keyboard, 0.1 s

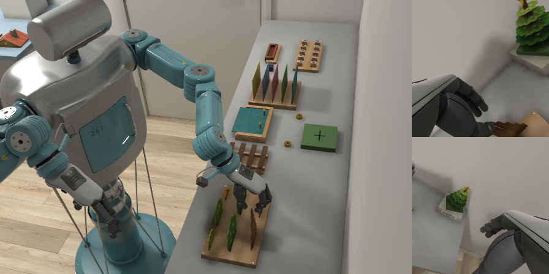R -295 743 613, 0 100 0, 81 0 -59, 96, tips 15 -12 123, 21 106 124, 4 106 125. L 42 951 794, 0 100 0, -96 0 28, 20, tips 16 -29 124, 21 -64 125, 4 -64 125. Base. Camera 1133, -6 66 75, 100 8 0

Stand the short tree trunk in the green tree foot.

L> f3 x1
